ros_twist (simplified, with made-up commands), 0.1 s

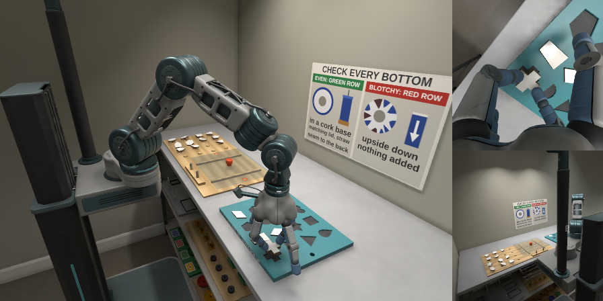R 363 -488 58, 0 1 -100, 100 0 0, 26, tips 0 -22 158, 98 0 156, 0 23 158, -97 0 156. Base. Camera 25 -924 558, 39 83 -40, 90 -43 -1

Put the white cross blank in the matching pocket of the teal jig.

twist: {linear: {x: 0.000, y: 0.000, z: 0.000}, angular: {x: 0.00, y: 0.00, z: 0.00}}
gripper: {position: 0.011}
thumb: {thumb_x: 0.000, thumb_y: 0.000, thumb_z: 0.000}
index: {index_x: 0.000, index_y: 0.000, index_z: 0.000}
middle: {middle_x: 0.000, middle_y: 0.000, middle_z: 0.000}
ring: {ring_x: 0.000, ring_y: 0.000, ring_z: 0.000}
cmd_vel: {linear: {x: 0.000, y: 0.000}, angular: {z: 0.00}}
